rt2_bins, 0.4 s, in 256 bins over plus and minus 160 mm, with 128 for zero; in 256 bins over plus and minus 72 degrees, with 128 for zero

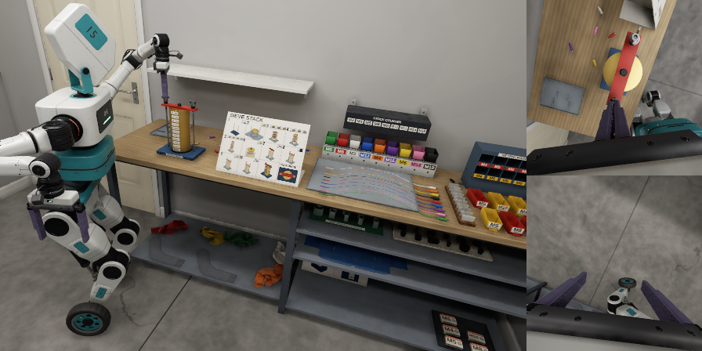R 131 -521 37, 0 0 -100, -99 13 0, 128. L 359 276 310, 0 0 -100, 2 -100 0, 3. Base. Camera 623 -1436 750, 14 88 -46, 99 -12 7

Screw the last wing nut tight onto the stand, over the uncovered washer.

0 128 128 128 128 128 128 0 128 128 128 128 128 64 170 128 128 128
